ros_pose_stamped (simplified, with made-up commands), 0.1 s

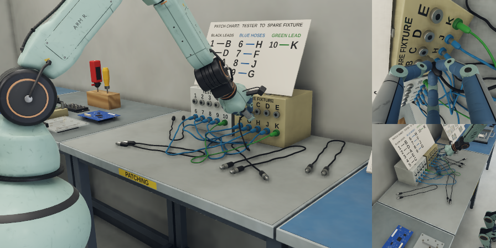R 620 -109 116, 80 12 -59, -60 13 -79, 10, tips 0 -12 146, 12 5 145, -13 5 145. Base. Camera -370 -846 415, 67 69 -26, 71 -70 -4
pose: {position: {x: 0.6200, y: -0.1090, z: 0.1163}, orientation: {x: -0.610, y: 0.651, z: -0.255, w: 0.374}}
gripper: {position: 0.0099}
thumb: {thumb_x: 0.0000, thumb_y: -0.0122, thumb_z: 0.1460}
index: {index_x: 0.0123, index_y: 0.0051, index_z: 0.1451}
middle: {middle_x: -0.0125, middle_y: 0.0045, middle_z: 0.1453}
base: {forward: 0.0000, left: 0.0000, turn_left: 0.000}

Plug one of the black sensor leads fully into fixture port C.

pose: {position: {x: 0.6288, y: -0.1109, z: 0.1182}, orientation: {x: -0.603, y: 0.650, z: -0.266, w: 0.379}}
gripper: {position: 0.0000}
thumb: {thumb_x: 0.0000, thumb_y: -0.0126, thumb_z: 0.1462}
index: {index_x: 0.0006, index_y: 0.0029, index_z: 0.1396}
middle: {middle_x: -0.0006, middle_y: 0.0023, middle_z: 0.1388}
base: {forward: 0.0001, left: 0.0000, turn_left: 0.000}
